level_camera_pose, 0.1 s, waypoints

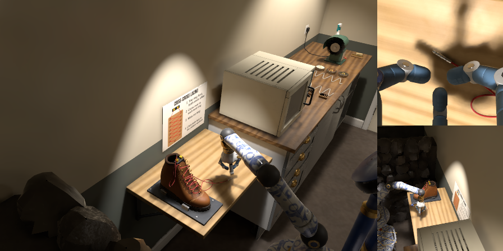R 281 1166 1372, 18 98 11, -81 21 -54, 21, tips 0 -21 133, 15 8 133, -15 9 133. Base. Camera 2038, 3 54 84, 100 -5 0
R570791593518598511419521446021t500500500i500500500m500500500 B500500500

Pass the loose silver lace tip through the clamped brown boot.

R570792593518598511419521446020t500502500i498499499m502499499
